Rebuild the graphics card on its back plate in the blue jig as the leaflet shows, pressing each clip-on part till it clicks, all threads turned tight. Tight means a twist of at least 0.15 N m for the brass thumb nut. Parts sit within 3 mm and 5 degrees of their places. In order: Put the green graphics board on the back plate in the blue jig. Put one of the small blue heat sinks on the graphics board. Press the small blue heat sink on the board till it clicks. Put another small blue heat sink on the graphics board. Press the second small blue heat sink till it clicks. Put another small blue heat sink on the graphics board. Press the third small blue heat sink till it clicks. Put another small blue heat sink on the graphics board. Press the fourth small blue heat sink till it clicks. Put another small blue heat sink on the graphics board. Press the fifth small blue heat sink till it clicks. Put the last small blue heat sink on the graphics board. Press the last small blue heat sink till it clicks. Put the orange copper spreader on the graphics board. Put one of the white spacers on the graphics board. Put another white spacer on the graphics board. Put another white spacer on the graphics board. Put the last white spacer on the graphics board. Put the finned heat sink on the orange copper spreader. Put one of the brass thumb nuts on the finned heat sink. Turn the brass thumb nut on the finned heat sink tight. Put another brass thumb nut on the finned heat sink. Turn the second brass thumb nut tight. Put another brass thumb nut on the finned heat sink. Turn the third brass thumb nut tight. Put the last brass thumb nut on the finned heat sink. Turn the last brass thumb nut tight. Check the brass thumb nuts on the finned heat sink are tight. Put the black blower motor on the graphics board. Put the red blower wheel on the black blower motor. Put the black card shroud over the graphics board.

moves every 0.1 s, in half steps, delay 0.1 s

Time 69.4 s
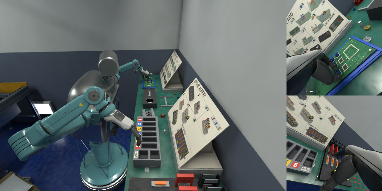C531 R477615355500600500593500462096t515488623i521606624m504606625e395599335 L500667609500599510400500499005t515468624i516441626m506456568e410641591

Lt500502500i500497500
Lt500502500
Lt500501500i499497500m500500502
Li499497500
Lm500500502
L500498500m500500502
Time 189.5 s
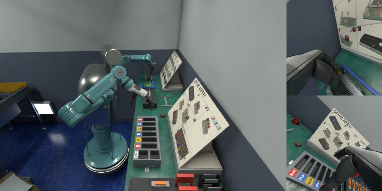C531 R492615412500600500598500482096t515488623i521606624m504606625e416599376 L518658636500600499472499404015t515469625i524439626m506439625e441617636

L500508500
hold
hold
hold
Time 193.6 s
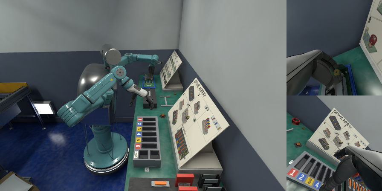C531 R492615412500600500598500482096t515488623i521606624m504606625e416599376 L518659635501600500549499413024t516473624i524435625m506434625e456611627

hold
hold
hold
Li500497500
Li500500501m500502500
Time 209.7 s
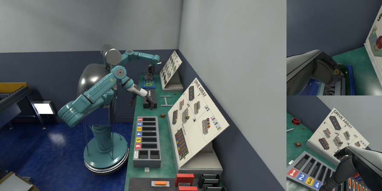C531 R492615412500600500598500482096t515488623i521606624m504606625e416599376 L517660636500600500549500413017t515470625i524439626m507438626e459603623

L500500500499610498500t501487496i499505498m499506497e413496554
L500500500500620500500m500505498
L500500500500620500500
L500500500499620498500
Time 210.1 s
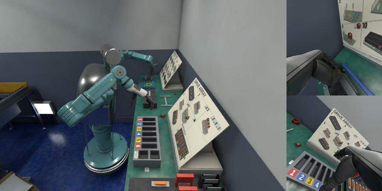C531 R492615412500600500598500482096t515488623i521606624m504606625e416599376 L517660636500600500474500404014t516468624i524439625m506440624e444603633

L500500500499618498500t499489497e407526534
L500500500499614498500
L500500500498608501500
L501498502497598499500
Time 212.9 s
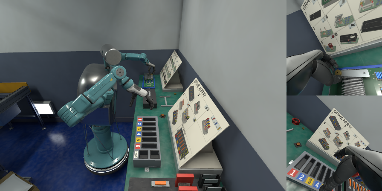C531 R492615412500600500598500482096t515488623i521606624m504606625e416599376 L517658636500600499423499437023t515472624i524434625m506434625e425611640

L501500502502378499500
L501498502503376501500
L500502500501376502500e603486447
L500508500499376503500e598484438
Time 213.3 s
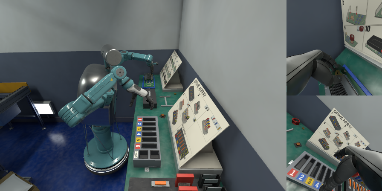C531 R492615412500600500598500482096t515488623i521606624m504606625e416599376 L518658636501600500498500400024t515472624i524434625m506434625e444606634

L499510498499394503500e582488442
L499506498501440502500e547494464
L500502500501480502500i500499501
Li500498501
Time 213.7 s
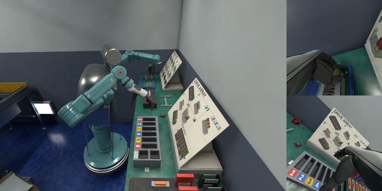C531 R492615412500600500598500482096t515488623i521606624m504606625e416599376 L517659636501600500555500417023t515472624i524435625m506434625e460603623

L500502500
Lt500498500i500500501m500501500
Lt500495500i500504500m500505500
L498504501
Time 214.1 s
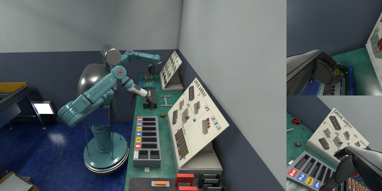C531 R492615412500600500598500482096t515488623i521606624m504606625e416599376 L517659636500600500555500417022t515472624i524436625m506434625e460603623

L500506500500506500500t500496500i500505500m500505500
L500502500500516500500t500501500i500501500m500505500
L501500502500550500500t500497499m500501499
L501502502499590498500t500492498i499503499m500502499
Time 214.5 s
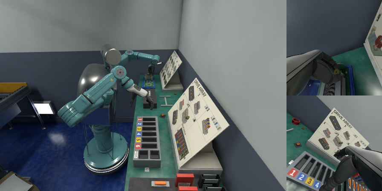C531 R492615412500600500598500482096t515488623i521606624m504606625e416599376 L517660636500600500548500412017t516470625i524438626m506439626e459604624

L500500500499614498500t500486496i499505498m500503498e411498555
L500500500500620500500t501485496i499506498m500505498
L500500500500622500500e396514547
L500500500498620501500t500487496
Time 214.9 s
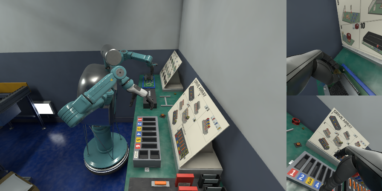C531 R492615412500600500598500482096t515488623i521606624m504606625e416599376 L517660636500600500459500409014t516468624i524439625m506439625e437605636

L500500500497618499500
L500500500499614498500
L498500501499606498500
L501500502499596498500
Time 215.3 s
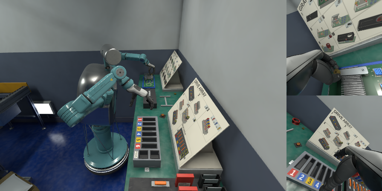C531 R492615412500600500598500482096t515488623i521606624m504606625e416599376 L517660636499600500406499467014t516468624i524439625m506438625e422611641

L501500502499590498500
L501500502500590500500
L501500502500590500500
L501498502500592500500
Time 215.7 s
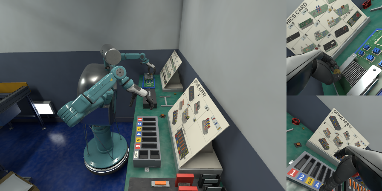C531 R492615412500600500598500482096t515488623i521606624m504606625e416599376 L517660636499600500405499530014t516468624i524439625m506439625e424612640

L501500502500602500500
L500500500500602500500
L501500497500566500500
L501500497500526500500
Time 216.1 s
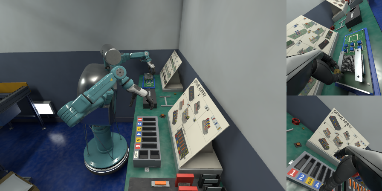C531 R492615412500600500598500482096t515488623i521606624m504606625e416599376 L517660636500600500438500578014t516468624i524439625m506439625e436612638

hold
hold
Lt499489497
L502498499501498502500t499495498i500503499m500502499
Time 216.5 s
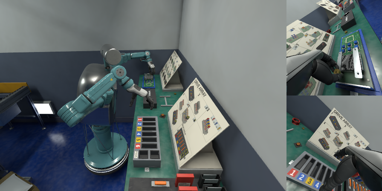C531 R492615412500600500598500482096t515488623i521606624m504606625e416599376 L517660636500600500442500581014t516468624i524439625m506439625e439613637

L502496499501488502500t500501500i500499500m500499500
L500494500501452502500
L498492501500414500500t500501500i500498500m500498500
L497492499499400498500t500501500i500497500m500497500
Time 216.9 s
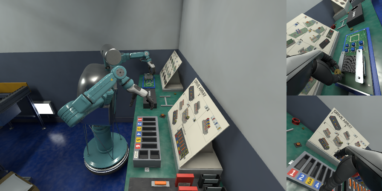C531 R492615412500600500598500482096t515488623i521606624m504606625e416599376 L517659636499600500419499559018t516470624i524437625m506437625e431612639

L499494498499402498500t500502500i500497500m500497500
L502496499500404500500
L502498499500404500500i500498500m500498500
L502500499499404498500
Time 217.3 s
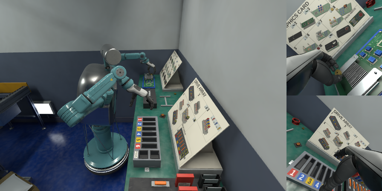C531 R492615412500600500598500482096t515488623i521606624m504606625e416599376 L517658636499600500400499502022t516472624i524435625m506435625e422613641

L500500500499402498500t499501500
L501500502500394500500e547480491
L501500502500386500500
L503498501502382499500
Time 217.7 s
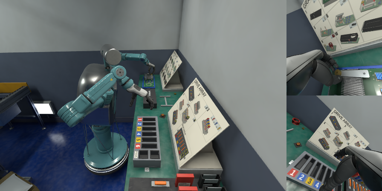C531 R492615412500600500598500482096t515488623i521606624m504606625e416599376 L517658636500600499424499435024t515473624i524434625m506434625e426611640

L501500502501378502500e602474463
L501500502501376502500
L500502500501376502500e603486447
L499510498499376503500e598484438
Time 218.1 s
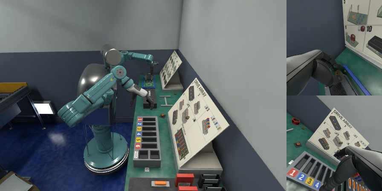C531 R492615412500600500598500482096t515488623i521606624m504606625e416599376 L518658636501600499501499400024t515473624i524434625m506434625e444606633

L499510498499398503500e580478441
L500504500501444502500e542486465
hold
Li500498501
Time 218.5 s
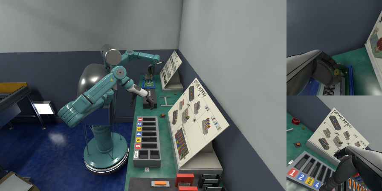C531 R492615412500600500598500482096t515488623i521606624m504606625e416599376 L518659636501600500556499417023t515473624i524436625m506434625e460603623

Li500497501
Lt500497500i500499501m500502500
Lt500495500i500504500m500504500
L498504501t500495500m500504500
L500506500500506500500t500495500i500505500m500504500
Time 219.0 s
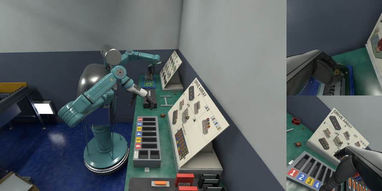C531 R492615412500600500598500482096t515488623i521606624m504606625e416599376 L517659636501600500555500417019t515470624i524437625m506436625e460603623

L500504500500518500500t500501500i501500500m500505500
L500500500500556500500t500497499i500501500m500501500
L500500500500594500500t500492498i499503499m500502499e431490545
L500500500500616500500t501486496i499505498m500503498
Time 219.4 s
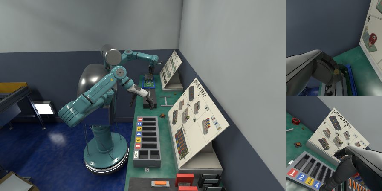C531 R492615412500600500598500482096t515488623i521606624m504606625e416599376 L517660636500600500531500405017t515470625i524439626m506438626e456603626

L500500500500620500500t500485496i499506498m500505498
L500500500499620498500t500487496
L500500500497620499500m500504498e399524541
L498500501497618499500
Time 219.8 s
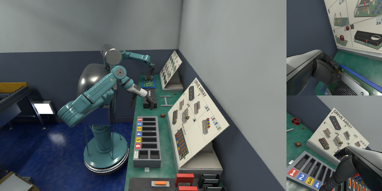C531 R492615412500600500598500482096t515488623i521606624m504606625e416599376 L517660636499600500439499421014t516468624i524439625m506439625e432606638

L500500500499614498500t499488496
L499500503499604498500
L501498502499596498500
L501498502499590498500
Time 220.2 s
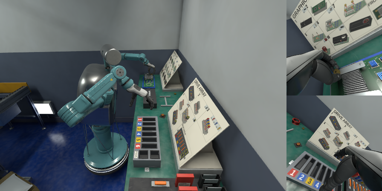C531 R492615412500600500598500482096t515488623i521606624m504606625e416599376 L517660636499600500403499476014t516467624i524439625m506438625e422610641

L501500502499588498500
L501498502500590500500
L502498504500594500500
L501498502500602500500
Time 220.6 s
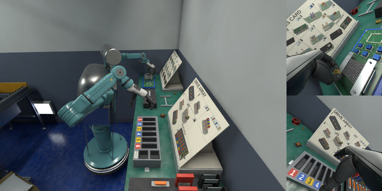C531 R492615412500600500598500482096t515488623i521606624m504606625e416599376 L517660636499600500408499540014t516468624i524439625m506438625e424612640

L503498501498598501500
L502498499497560499500
L502498499500522500500
hold
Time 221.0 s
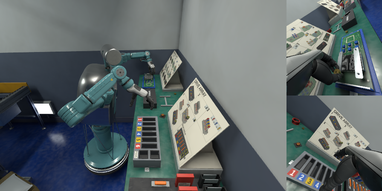C531 R492615412500600500598500482096t515488623i521606624m504606625e416599376 L517660636500600499441501581014t516468624i524439625m506438625e438612637

Lt498491498i499505499m500504499
Lt498493498i499504499m500503499
L502498499500498500500t499497499i500502499m500501499
L502496499500496500500t501500500i500500499m500500499
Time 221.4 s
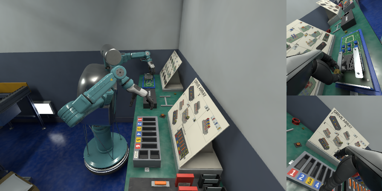C531 R492615412500600500598500482096t515488623i521606624m504606625e416599376 L517660636500600500442500581015t516468624i524439626m506438625e439612636

L500494500500466500500t500501500i500499500m500499500
L500494500500426500500i500498500m500498500
L498494501500404500500t500501499i500497500m500497500
L500494500500402500500t500502499i500497500m500497500
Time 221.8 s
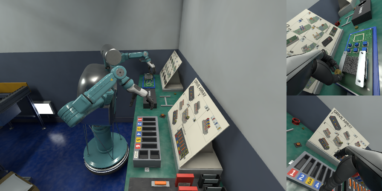C531 R492615412500600500598500482096t515488623i521606624m504606625e416599376 L517659636499600501418499557019t516470625i524437625m506437625e432612639

L501496497499404498500t500502500
L501496497499404498500i500498500
L500498500499404498500
L501500502500404500500t499500500
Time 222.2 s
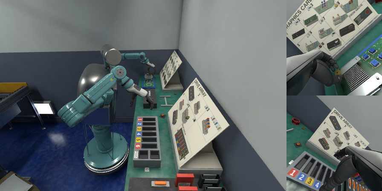C531 R492615412500600500598500482096t515488623i521606624m504606625e416599376 L517658636499600500401499483023t516472624i524434625m506434625e421612641

L503500501500398500500m500499501
L503500501500390500500e561474487
L503500501500382500500t500501500
L501498502502378499500
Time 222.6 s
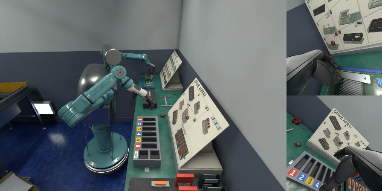C531 R492615412500600500598500482096t515488623i521606624m504606625e416599376 L517658636500600499433499426024t515472624i524434625m506433625e428610639

L500500500501376502500e604478457
L500502500501376502500
L500506500501376502500e600486441
L497510499501384502500e589484438
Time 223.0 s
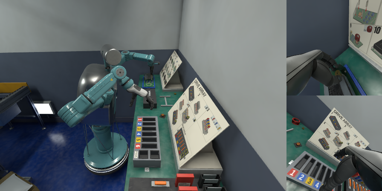C531 R492615412500600500598500482096t515488623i521606624m504606625e416599376 L518658636501600499514499401024t515473624i524434625m506433626e448606632

L499504498501426502500e554486456
L500502500501470502500i500498501
hold
L500502500
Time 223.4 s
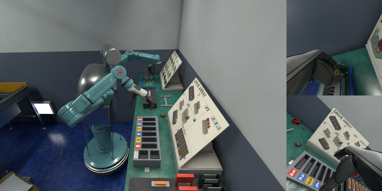C531 R492615412500600500598500482096t515488623i521606624m504606625e416599376 L517659636501600500556500417024t515473624i524435625m506433626e460603623

hold
Lt500495500i500504500m500506500
L499504503
L500506500500504500500i500505500m500506500
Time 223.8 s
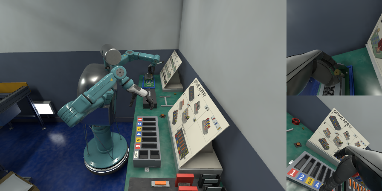C531 R492615412500600500598500482096t515488623i521606624m504606625e416599376 L517659636500600500556500417020t515471624i524437625m506436626e460603623

L500504500500512500500t500501500i500505500m500505500
L500502500498540501500t500496499i499501500m500502499
L500500500497580499500t501490497i499503498m500504497
L502500499499608498500t501485496i499504498m500505497e417494552
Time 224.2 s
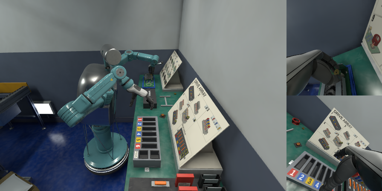C531 R492615412500600500598500482096t515488623i521606624m504606625e416599376 L517660636500600500538500407016t516471624i524440626m506439626e457603625

L500500500499618498500t500487496i499505498
L500500500500620500500
L500500500500620500500i499506498
L500500500499618498500e407528533
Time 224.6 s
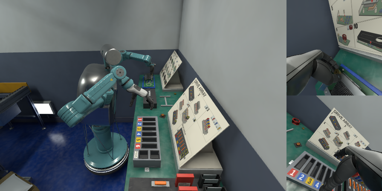C531 R492615412500600500598500482096t515488623i521606624m504606625e416599376 L517660636500600500456500410014t516468624i524439625m506440625e439605635

L500500500497614499500
L500500500497608499500
L498500501499600498500
L498500501499592498500
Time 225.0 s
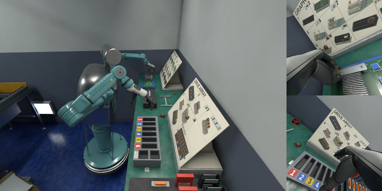C531 R492615412500600500598500482096t515488623i521606624m504606625e416599376 L517660636499600500402499478014t515468624i524440625m506439625e422611641

L501500502500590500500
L501498502500590500500
L501498502500592500500
L501500502500598500500
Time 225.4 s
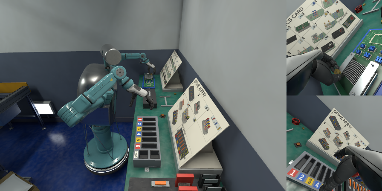C531 R492615412500600500598500482096t515488623i521606624m504606625e416599376 L517660636499600500406499533014t516468624i524440625m506439625e424612640

L500500500500606500500
L500498500499578498500
L500498500500536500500
hold
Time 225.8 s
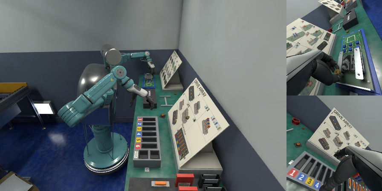C531 R492615412500600500598500482096t515488623i521606624m504606625e416599376 L517660636500600499441501581014t516468624i524439625m506439625e439613637

hold
Lt499492498i499504499m500504498
L500498500500500500500
Lt499494499i499503499m500503499
L500498500500498500500t499497499i500502499m500502499
L500498500500494500500t500500499i500500499m500499500
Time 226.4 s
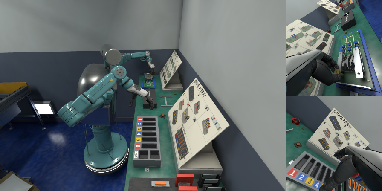C531 R492615412500600500598500482096t515488623i521606624m504606625e416599376 L517660636500600500442500581015t516469624i524439625m506439625e439613636

L500496500501460502500t500501500i500499500
L500494500501420502500t500501500i500498500m500498500
L498492501500400500500t500502500i500497500m500497500
L499494498499400498500i500498500
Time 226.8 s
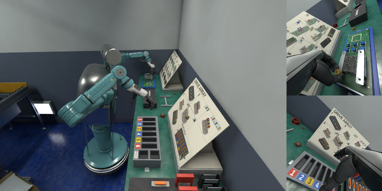C531 R492615412500600500598500482096t515488623i521606624m504606625e416599376 L517659636499600500416499554019t516471624i524437625m506437625e427613640

L501496497499404498500t500501500
L501496497499406498500i500498500m500498500
L500498500500406500500
L500500500500402500500
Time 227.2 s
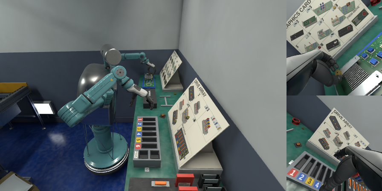C531 R492615412500600500598500482096t515488623i521606624m504606625e416599376 L517658636499600500400499497022t516472624i524435625m506435625e421613641

L503500501500394500500t499501500e539482493
L503500501500388500500
L501498502502382499500
L501500502501378502500e595472466
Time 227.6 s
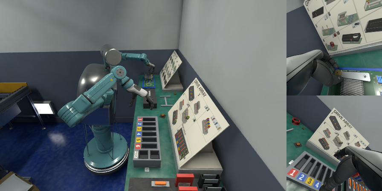C531 R492615412500600500598500482096t515488623i521606624m504606625e416599376 L517658636500600499428499430024t515472624i524434625m507434625e429610639

L501500502501376502500
L500502500501376502500
L499510498501376502500e598486441
L499510498500392504500e587478437
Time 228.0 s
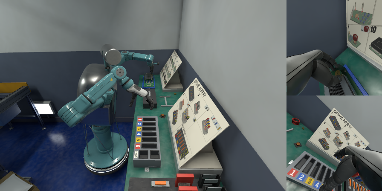C531 R492615412500600500598500482096t515488623i521606624m504606625e416599376 L518658636502600499508499400024t515473624i524434625m507434625e448606631

L500502500501434502500i500499501e550480458
hold
L498502501i500498501
Li500497501
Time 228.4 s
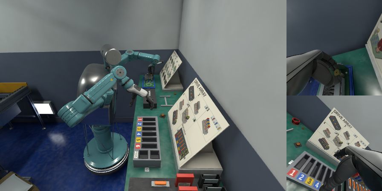C531 R492615412500600500598500482096t515488623i521606624m504606625e416599376 L517659636501600500556499417023t515473624i524436625m507434625e460603623

Li500499501m500501500
Lt500494500i500504500m500505500
L500504500t500491500i500505500
L500506500500506500500t500496500i500505500m500505500
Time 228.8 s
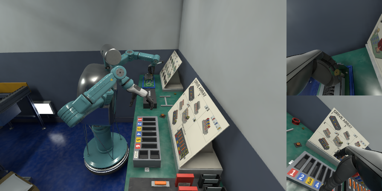C531 R492615412500600500598500482096t515488623i521606624m504606625e416599376 L517659636501600500555500417022t515472624i524436626m506435625e460603623

L500502500500514500500t501500500i500501500m500501500
L499502503500546500500t501496499i499503499m500503499
L500502500498588501500t501490497i499504498m500504498
L500500500498612501500t500486496i499505498m500506497e417498552
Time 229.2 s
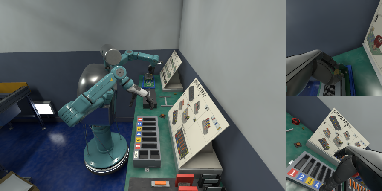C531 R492615412500600500598500482096t515488623i521606624m504606625e416599376 L517660636501600500542500409017t516470625i524439626m507438626e457603625

L500500500500620500500
L500500500499622498500t499487496i499506498
L500500500499622498500e396526543
L500500500499618498500
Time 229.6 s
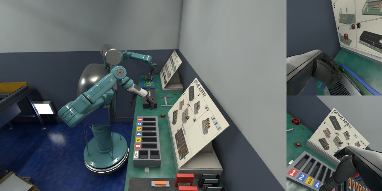C531 R492615412500600500598500482096t515488623i521606624m504606625e416599376 L517660636500600500461499408014t516469624i524440625m507439624e438605636

L498500501500614500500
L498500501499606498500
L499498503499598498500
L499498503497592499500
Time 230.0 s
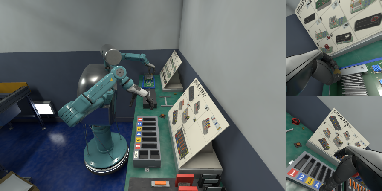C531 R492615412500600500598500482096t515488623i521606624m504606625e416599376 L517660636499600500406499465014t516468624i524440625m507438625e423610640

L501498502497590499500
L501498502499588498500
L501498502500592500500
L501498502500600500500
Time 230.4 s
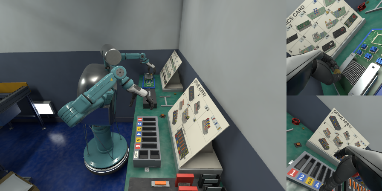C531 R492615412500600500598500482096t515488623i521606624m504606625e416599376 L517660636499600500404499529014t516468624i524440625m507438625e424612640

L501498502497602499500
L503498501497570499500t498489497m499506498
L502498499
hold
